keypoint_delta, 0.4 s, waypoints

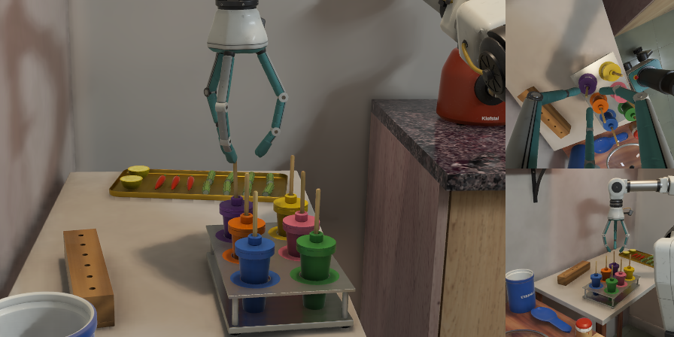R -15 313 1174, 3 100 -2, 64 -3 -77, 45, tips 0 -29 200, 25 14 200, -25 14 200. Camera 1301, 0 28 96, 100 -1 0

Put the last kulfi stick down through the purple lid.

R537456480497501504502501497t500500500i500500500m499500500
